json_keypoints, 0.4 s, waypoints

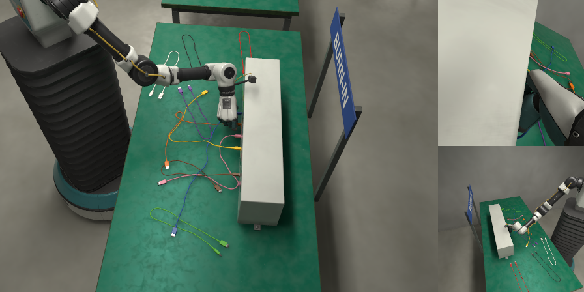R 379 -597 43, 17 -18 -97, -73 -68 0, 0, tips 16 35 107, 19 55 109, 7 45 63, -10 43 55, -22 42 51. Base. Camera -347 -1309 1344, 38 43 -82, 77 -64 3
{"arm": {"points": [358.5, -575.5, 159.1, 386.8, -590.4, 43.0, 372.1, -604.1, 42.9], "thumb": [16.4, 34.6, 106.6], "index": [18.8, 54.6, 109.2], "middle": [6.7, 44.8, 62.5], "ring": [-9.8, 43.4, 55.3], "little": [-21.7, 41.9, 50.6]}, "base": [0.0, 0.0, 0.000]}

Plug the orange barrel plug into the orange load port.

{"arm": {"points": [358.3, -578.3, 158.4, 389.9, -594.3, 43.3, 375.8, -608.5, 43.2], "thumb": [20.3, 57.5, 89.7], "index": [25.3, 28.1, 84.6], "middle": [6.7, 44.8, 62.6], "ring": [-9.9, 43.5, 54.9], "little": [-21.9, 41.9, 49.8]}, "base": [0.1, 0.0, 0.000]}
